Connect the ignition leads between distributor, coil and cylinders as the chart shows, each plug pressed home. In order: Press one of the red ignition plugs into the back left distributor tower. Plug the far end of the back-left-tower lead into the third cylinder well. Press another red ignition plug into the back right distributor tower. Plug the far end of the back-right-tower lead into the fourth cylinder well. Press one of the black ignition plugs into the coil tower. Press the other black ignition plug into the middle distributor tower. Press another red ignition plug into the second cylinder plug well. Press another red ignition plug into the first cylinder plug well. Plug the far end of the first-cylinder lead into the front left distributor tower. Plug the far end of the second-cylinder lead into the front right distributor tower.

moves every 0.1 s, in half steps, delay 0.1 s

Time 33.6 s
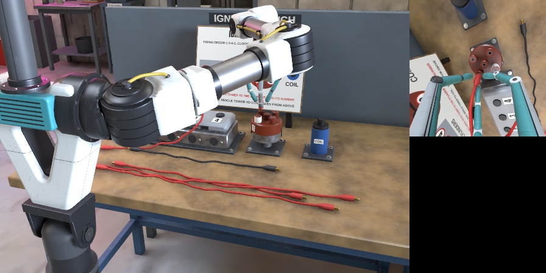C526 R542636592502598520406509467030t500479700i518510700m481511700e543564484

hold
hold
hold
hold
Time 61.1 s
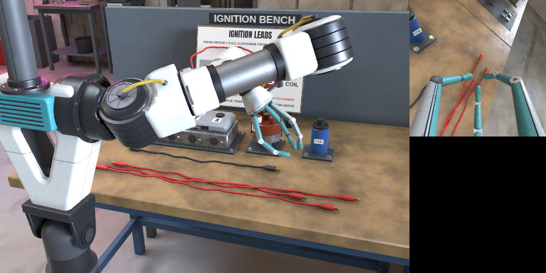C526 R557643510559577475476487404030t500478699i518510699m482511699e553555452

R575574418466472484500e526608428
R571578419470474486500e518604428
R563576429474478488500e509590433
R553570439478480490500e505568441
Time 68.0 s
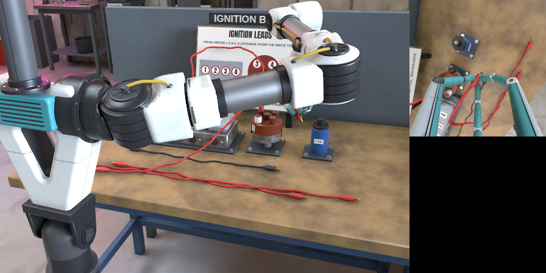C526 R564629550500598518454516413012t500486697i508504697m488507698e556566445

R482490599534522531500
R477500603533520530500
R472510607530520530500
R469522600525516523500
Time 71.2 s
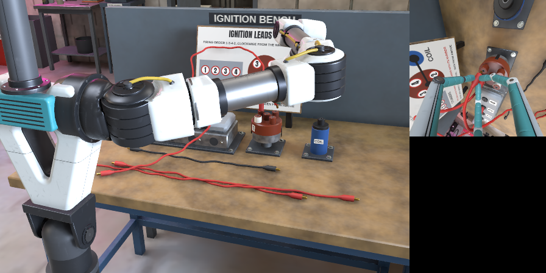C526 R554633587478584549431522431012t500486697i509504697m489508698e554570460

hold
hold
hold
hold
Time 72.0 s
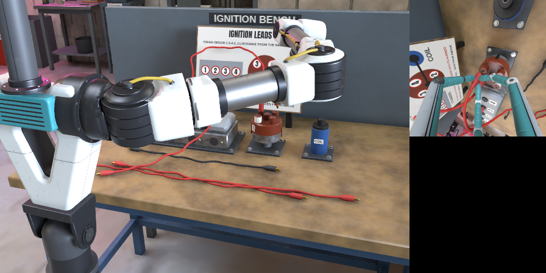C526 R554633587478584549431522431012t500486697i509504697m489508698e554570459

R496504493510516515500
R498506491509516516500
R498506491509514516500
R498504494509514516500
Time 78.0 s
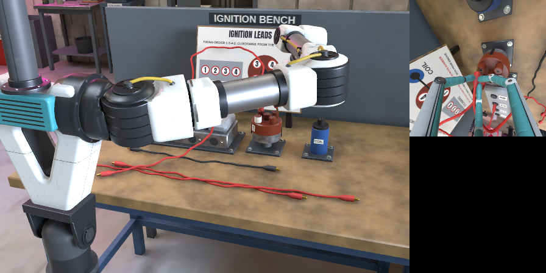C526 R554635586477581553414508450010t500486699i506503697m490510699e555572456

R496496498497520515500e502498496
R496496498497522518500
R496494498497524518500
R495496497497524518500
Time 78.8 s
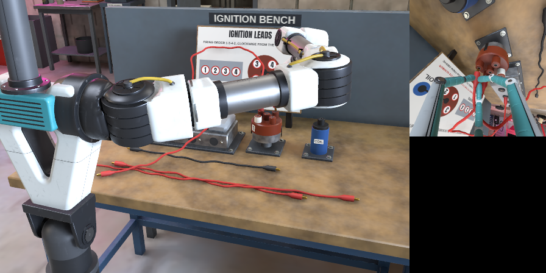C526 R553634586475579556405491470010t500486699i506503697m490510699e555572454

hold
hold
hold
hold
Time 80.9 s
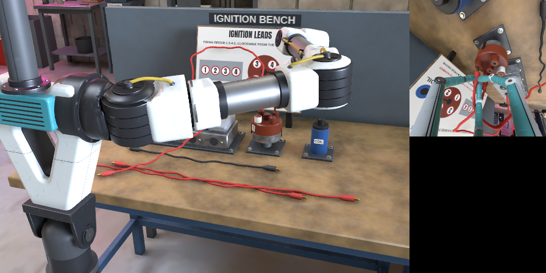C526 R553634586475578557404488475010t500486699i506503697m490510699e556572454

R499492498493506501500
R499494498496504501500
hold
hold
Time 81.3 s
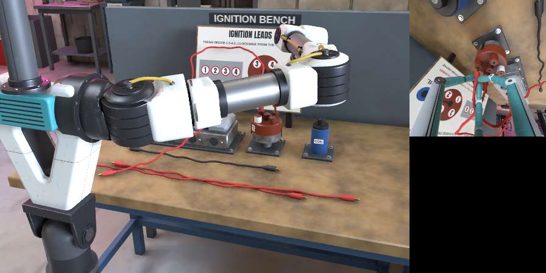C526 R553634586476580554403486478010t500486699i506503697m490510699e555571455

hold
hold
R497494500496504501500
R499494498491508502500
R497496500491508502500
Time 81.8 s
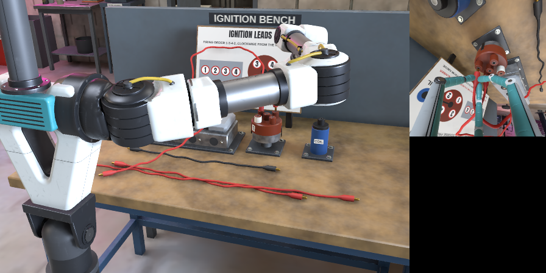C526 R554634586476581554403485480010t500486699i506503697m490510699e555571456

R497500500493506501500
R497504500
R499506498
R497508497
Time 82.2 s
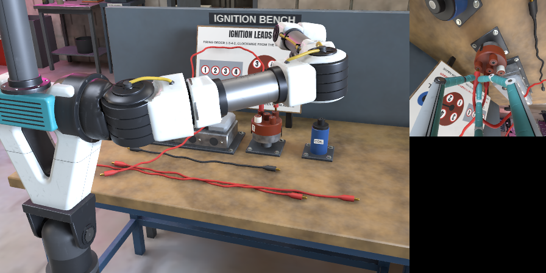C526 R554634586478583551403484483010t500486699i506503697m490510699e555570458

R497510497
hold
Rt500512496i491495496m513488494
Rt500513496i489493496m515487494
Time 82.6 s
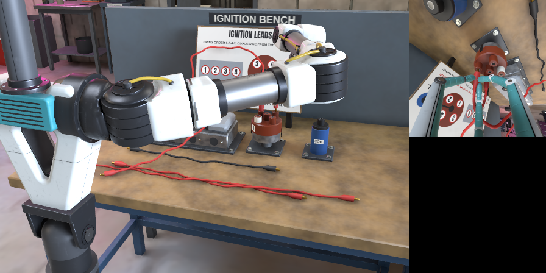C526 R554635586478583552403484484010t500487699i505503696m490510699e555571458

Rt500515495i487492495m517486492
Rt500516494i486492494m518485491
hold
Rt500512496i489494496m514489494
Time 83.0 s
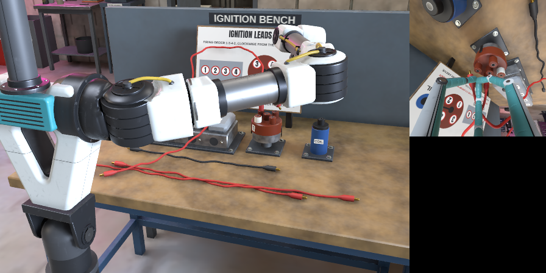C526 R554636586478583551403484484000t500492697i501500695m496506697e555571458

R496496498
Rt500498503i504503505m498498503
Rt500499502i503503504m498498502
Rt500501501i501502503m500497501
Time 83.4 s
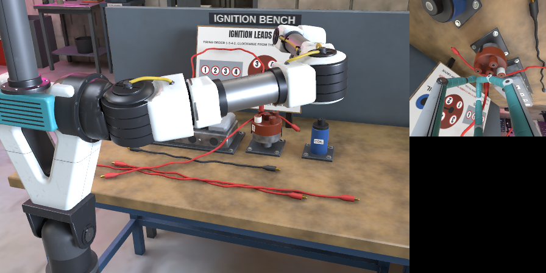C526 R554636586478583551403484484001t500491699i503501698m494506699e555571458

Rt500505500i498500501m504497500
hold
Rt500505500m504497500
Rt500504498i493496497m506496497
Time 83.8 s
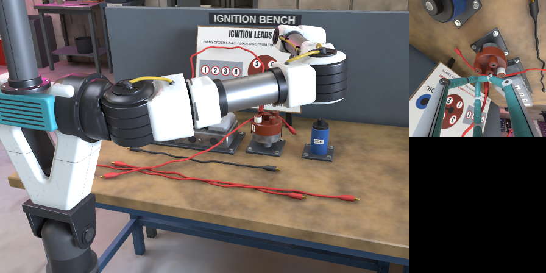C526 R554636586478583551403484484000t500493700i505503701m494504700e555571458

Rt500505498i492495497m508495497
Rt500505498
hold
hold
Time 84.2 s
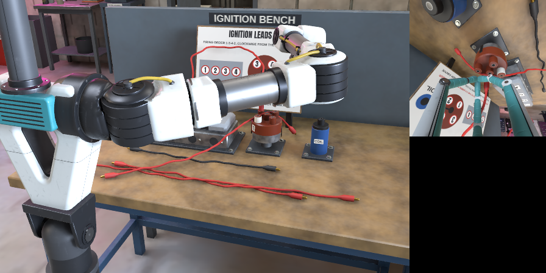C526 R554636586478583551403484484000t500494700i504502700m495503700e555571458

hold
hold
hold
Rm507496497
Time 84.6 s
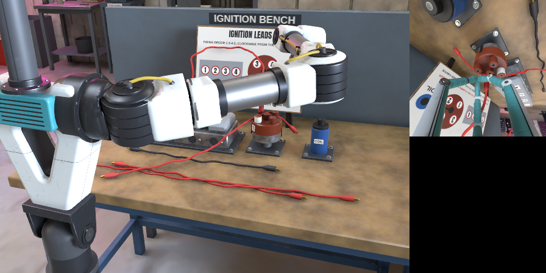C526 R554636586478583551403484484000t500494700i504502700m495503700e555571458

Ri493496497
hold
hold
hold
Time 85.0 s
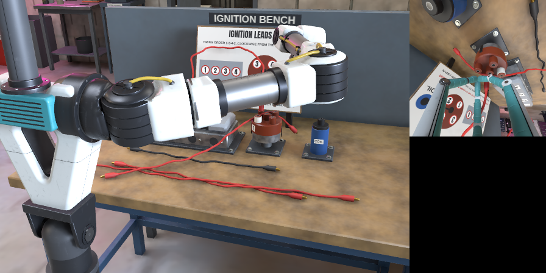C526 R554636586478583551403484484000t500494700i504502700m495502700e555571458

R496486485501506502500t500505498i494496497m506497497e503494485
R495474470500512503500t500499499i500500498m500500498e506492464
R490460454501522504500t500489500i511505499m490506499e511490441
R484458443502528506500t500483500i516509500m485509500e512492430
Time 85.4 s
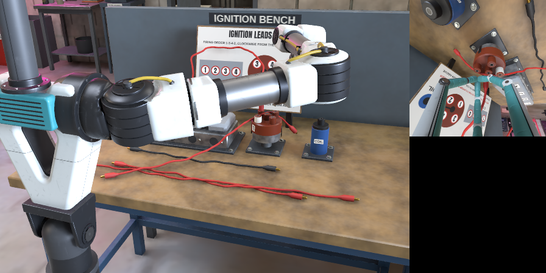C526 R554634584479583552402483487000t500493699i505503699m494503699e555570455

R472464442501536507500i515508500
R461476447501540510500i508505500
R448492457501544510500
R440506466501546510500i500501500
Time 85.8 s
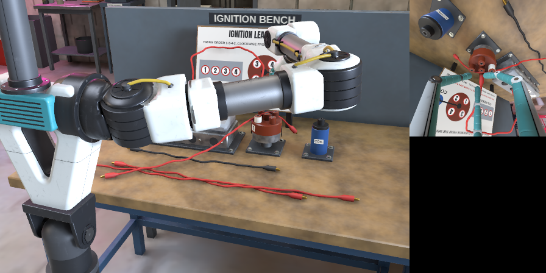C526 R551629576486582556402479506034t500477699i521511699m480512700e557569444

R434516472501546510500
R431520474501546510500
R432522479503546510500
R431522483503546510500
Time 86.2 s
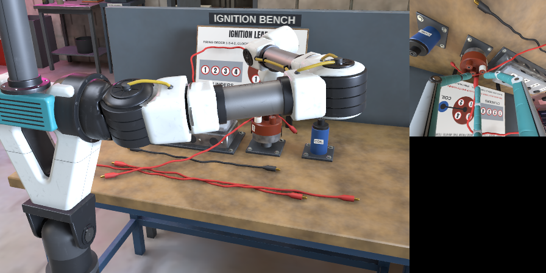C526 R542632571497581558408474530034t500477699i521512699m479512700e557571438

R433526491503546510500
R433532499502546512500
R437534509502546512500e499506548
R439538515503544510500
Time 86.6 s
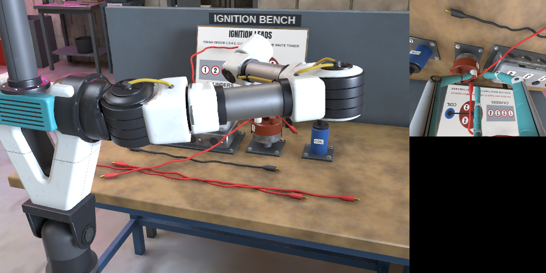C526 R532636570507581559420469552034t500477699i521512699m479512700e557573440

R444536521502540509500
R453536521501536507500
R464528522501528504500
R471522519501522504500
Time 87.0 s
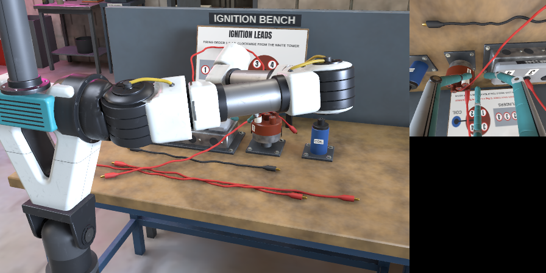C526 R525643573516581557435465568034t500477699i521512699m479512700e556574450

R482512513
hold
hold
hold
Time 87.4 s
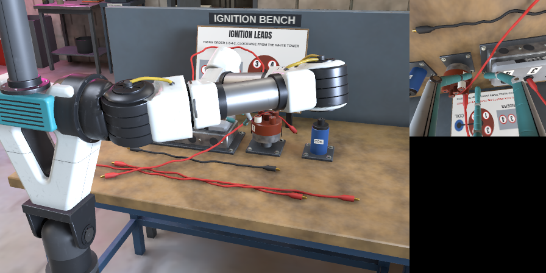C526 R523645575519581556441464572034t500477699i521512699m479512700e555575457

hold
R498504504t500502500i498499500m503498499
R499510508t500506498i492495498m509495497
R500520516t500501500i498499500m503499500
R501524520i501501501m498502501
R502528521i504502501
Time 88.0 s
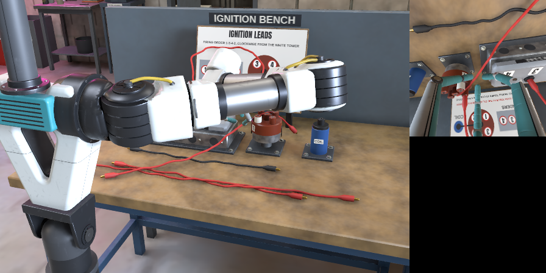C526 R523647576519581556441464572023t500481698i515509698m485508698e555576458

R502528521
R503524519m499500500
R502518514
R501510507
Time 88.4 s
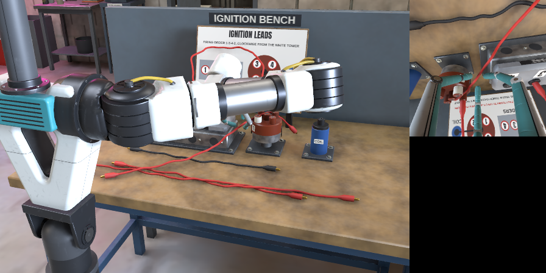C526 R523651580519581556441464572031t500478699i519511699m481511700e554578461

hold
hold
Rt500502500i498499500m502499500
Rt500503499i496498499m504498499
Rt500507498i491495497m510494497
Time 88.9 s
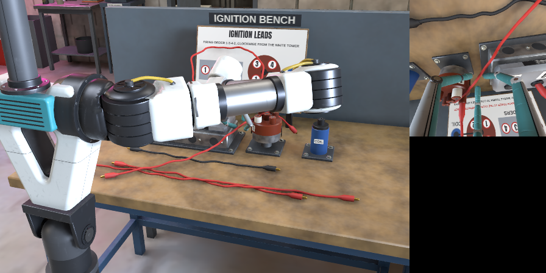C526 R524653581519581556441464572031t500478699i519511699m481511699e554579462

Rt500501500i499500500m501499500
Rt500503500i496498499m504498499
R497498500t500498502i502501502m498501502
Rt500499501i501500501m500500501
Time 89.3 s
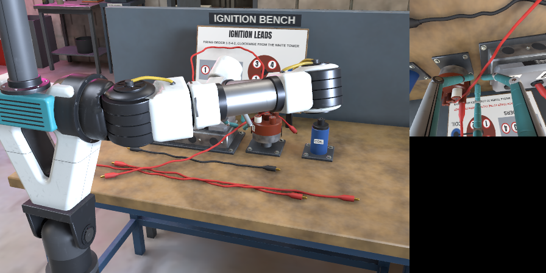C526 R524653581519581556441464572019t500483699i513508698m487507698e554579462

Rt500504499i495497499m505497499
Rt500502500i499500500m501499500
Rt500505498i495497498m505497498
Rt500500501i501501501m499500501
Ri501500501
Rt500503499i497498499m504498499
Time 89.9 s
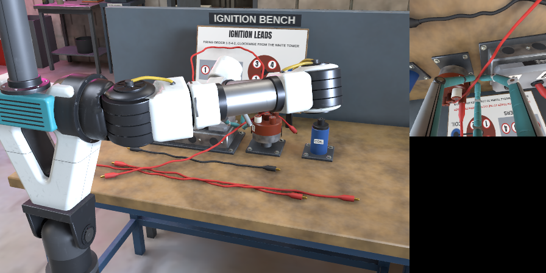C526 R524653581519581556441464572011t500486698i510506698m491505698e554579462

Rt500501500i500500501m501500501
Rt500501500i499500500m501500500
Rt500504499i495497498m504498498
Rt500510497i488493495m511494495
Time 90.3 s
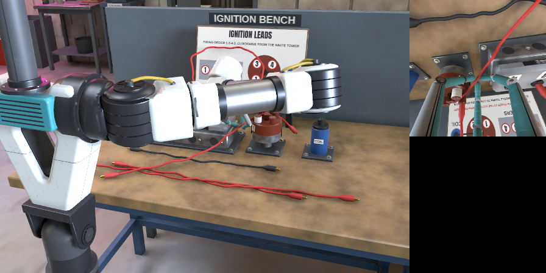C526 R524653581519581556441464572011t500487699i511507699m491505699e554579462

Rt500510496i488493495m512493495
Rt500509497i489493496
hold
hold
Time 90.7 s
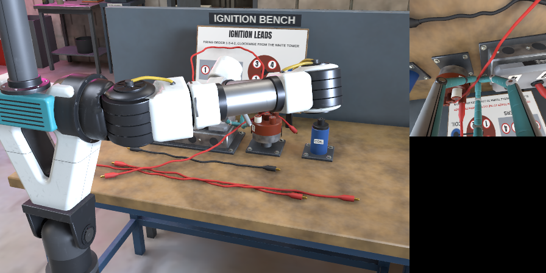C526 R524653581519581556441464572003t500490698i506505697m495504697e554579462

hold
hold
hold
R495482497
R495464494e502480490
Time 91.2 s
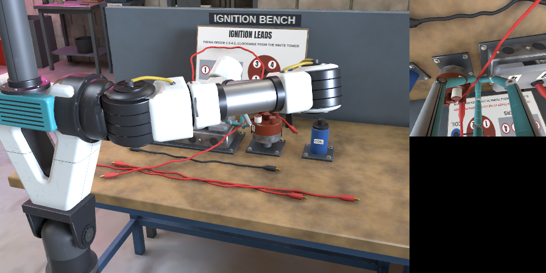C526 R524653581519581556441464572003t500490698i505505697m495504697e554579462

R492442491
R490428488
R487414485500502500500
R480404483498502501500
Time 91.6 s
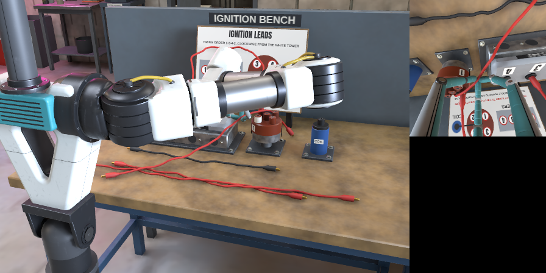C526 R523645580519581556441464572003t500490698i505505697m495504697e554575461

R476396481497504503500
R468394480495504504500e496448495
R461396478494506502500
R455398478494508502500
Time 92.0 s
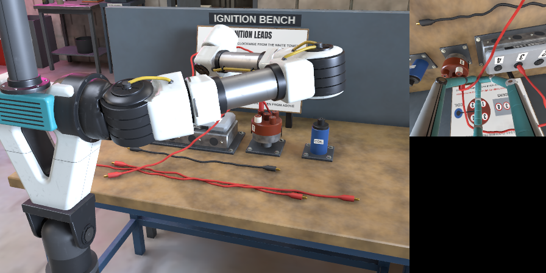C526 R520629577518582555443464574003t500490698i505505697m495504698e554569460

R451402473494508505500
R450406469492510506500
R451414455489514509500
R455424441486520512500
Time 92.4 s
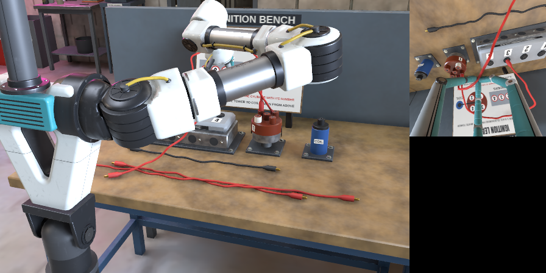C526 R513614573519584551447465577003t500490698i505505697m495504697e552561461

R464444423483526517500e494460484
R475464411480530520500e501468467
R488486402478532521500
R496508402477532522500
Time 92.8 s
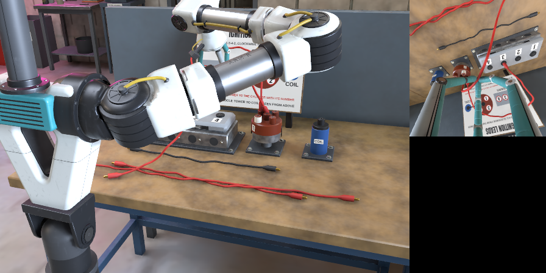C526 R507606560517590541462468587003t500490698i505505697m495504697e551554460

R504530408477532522500
R509552417477530522500
R513570434480528520500
R517584452480526517500
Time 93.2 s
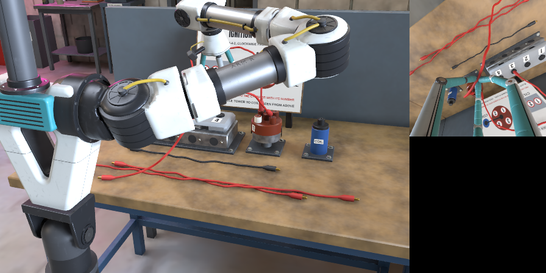C526 R508612545512595528481475595003t500490698i505505697m495505697e553555453

R520594465483522514500
R519598473485520513500e512540477
R518602477488518513500e512542474
R517602480491516511500e509540479
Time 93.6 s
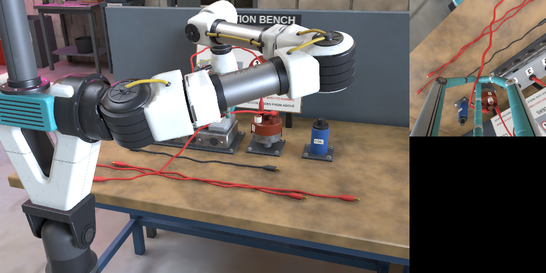C526 R511627539506598517495483598003t500490698i505505697m495505697e555561450

R516604481492516509500e507540484
R514602486492514506500
R511604488494510505500
R511604491495508504500t500508498
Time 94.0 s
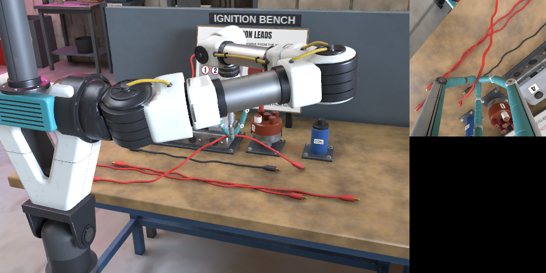C526 R514644536503599512504488599003t500490698i505505697m496505697e556567448

R509604492498506504500
R506600495500504503500
R502592496i492493496
R500580497500502500500m509493496e501528502
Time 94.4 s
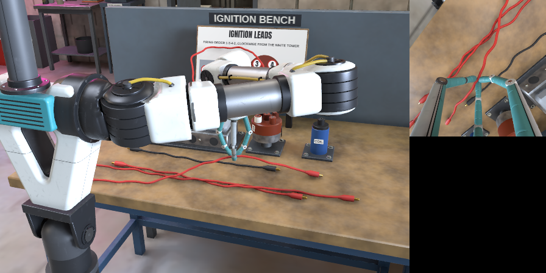C526 R516661535501600510507490599003t500491698i505505697m496505697e557573447

R500564500e501520502
R500548500e502514499
R497530500t500504499i496496498m504496498e502512496
Rt500497501i504500501m495501501e500508497
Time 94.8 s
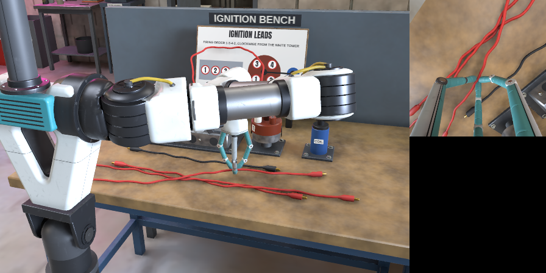C526 R516671535501600510508490599003t500491698i505505697m496505697e557577449

Rt500492501i510503502m489504502
R497498500t500492501i511504502m488505502
Rt500494501i509504502
Ri503502500m497501500
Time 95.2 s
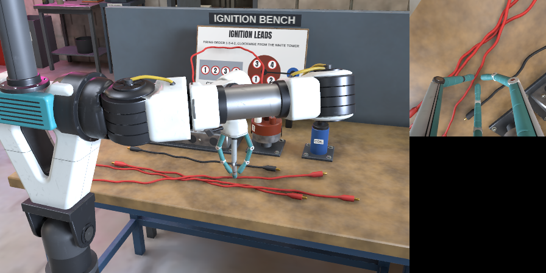C526 R516673535501600510508490599022t500482699i515508699m485509699e557578449

Rt500499500
Rt500498500i502501500m498501500
Rt500493500i507504500m493504500
Rm494504500
hold
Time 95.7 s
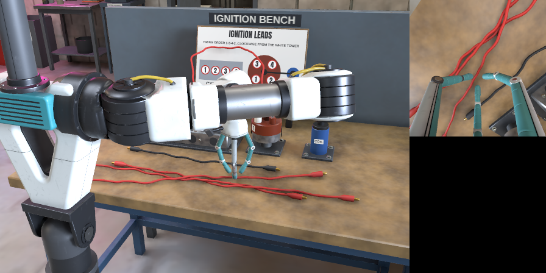C526 R516673535501600510508490599030t500478700i519511699m481510699e557578449

hold
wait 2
R497492500
R497484500
R497470500
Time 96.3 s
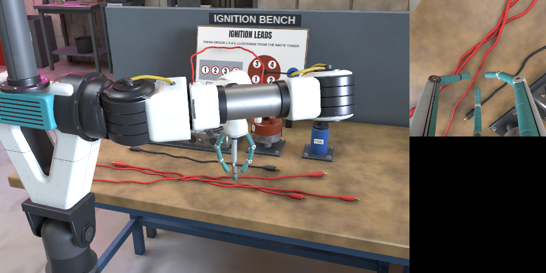C526 R516672535501600510508490599040t500474700i523513699m477513699e557578449

R499458498
R499440498
R497430500
R496442498
